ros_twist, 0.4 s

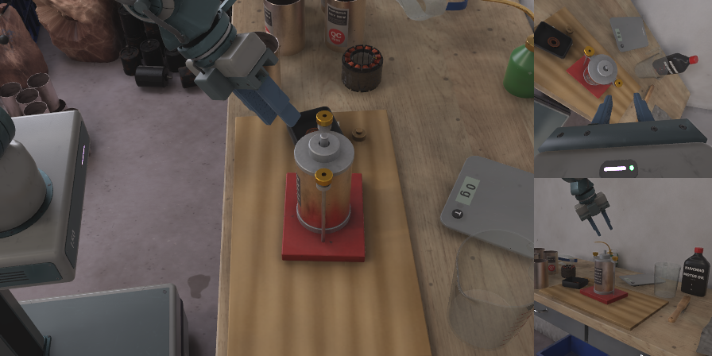R 538 -153 301, 54 -17 -82, 55 -67 50, 38. Camera 502 -737 868, 2 65 -76, 99 -10 -6

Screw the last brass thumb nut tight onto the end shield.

finished: true
